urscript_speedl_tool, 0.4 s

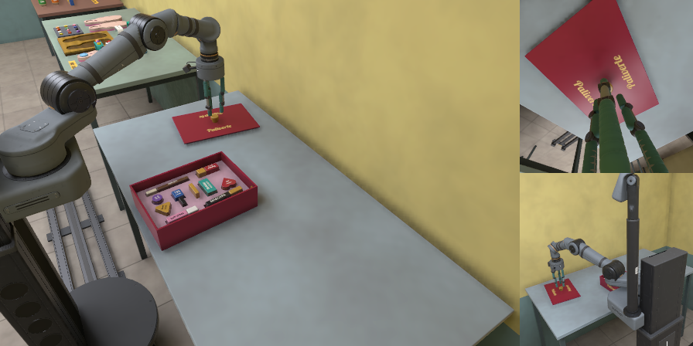R -178 689 1250, 0 100 -1, 55 0 -83, 42. Base. Camera 755, 0 63 78, 100 0 0

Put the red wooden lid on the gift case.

speedl(in_tool([0.001, 0.001, 0.014, 0.00, 0.00, 0.00]), a=5)
rq_move(171)
set_base([0.000, 0.000, 0.000])
